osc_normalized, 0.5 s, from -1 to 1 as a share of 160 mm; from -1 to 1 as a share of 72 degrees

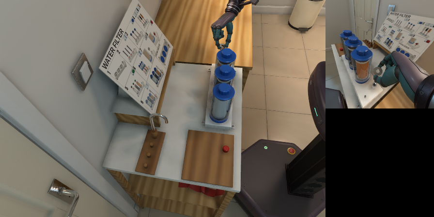R 449 -283 174, -11 50 -86, 79 57 23, 14, tips 16 26 124, 16 66 125, 7 45 63, -10 43 56, -22 42 51. Base. Camera 484 547 868, 19 -54 -82, -98 -20 -9

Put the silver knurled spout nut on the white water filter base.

[-0.001, -0.004, -0.408, 0.000, 0.000, 0.000, 1.00, 0.000, 0.000, 0.000, 0.000, 0.000, 0.000, 0.000, 0.000, 0.000, 0.000, 0.000, 0.000, 0.000, 0.000, 0.000, 0.000, 0.000, 0.000]
